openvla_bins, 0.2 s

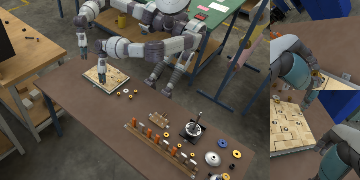R -401 -294 1772, -5 67 74, 9 74 -67, 79, tips 21 8 153, 30 108 155, 6 107 155. L -245 -79 1630, -6 68 73, -18 -73 66, 15, tips 22 -39 153, 30 -74 154, 6 -75 154. Base. Camera 1243, 6 -68 -73

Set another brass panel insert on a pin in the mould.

128 128 128 128 128 128 170 128 128 128 128 128 128 128 128 128 128 128 129 128 128 128 1 128 128 128 128 128 128 128 128 128 128 128 128
